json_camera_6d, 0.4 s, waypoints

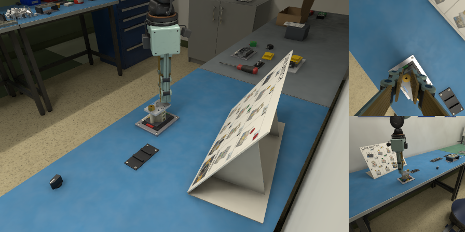R -32 -75 862, 1 80 59, 20 58 -79, 20. Base. Camera 553, -1 -81 -59
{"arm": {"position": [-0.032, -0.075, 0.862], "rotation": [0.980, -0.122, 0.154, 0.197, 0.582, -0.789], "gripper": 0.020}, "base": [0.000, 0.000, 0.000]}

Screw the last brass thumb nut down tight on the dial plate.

{"arm": {"position": [-0.032, -0.072, 0.859], "rotation": [0.891, 0.262, -0.370, -0.453, 0.531, -0.716], "gripper": 0.014}, "base": [0.000, 0.000, 0.000]}
